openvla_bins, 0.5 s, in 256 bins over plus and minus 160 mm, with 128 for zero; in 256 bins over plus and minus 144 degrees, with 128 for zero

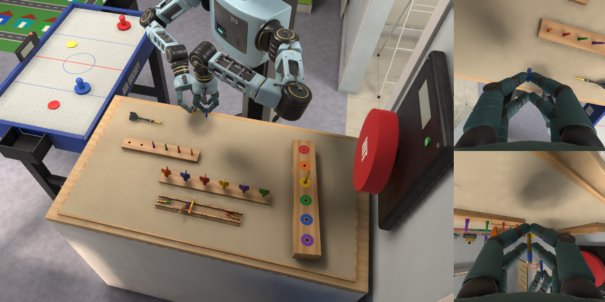R -137 -164 1412, 27 96 1, 95 -26 18, 0, tips 19 -6 131, 19 7 131, -19 10 132, -19 -10 131. L -73 -161 1290, 0 59 81, -100 -1 1, 0, tips 18 7 131, 19 -9 132, -19 -5 130, -19 5 130. Base. Camera 1142, 0 -58 -81

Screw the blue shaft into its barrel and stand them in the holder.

136 132 128 128 128 128 0 128 128 128 128 128 128 128 128 128 128 128 128 128 128 128 128 128 128 0 128 128 128 128 128 128 128 128 128 128 128 128 128 128 128
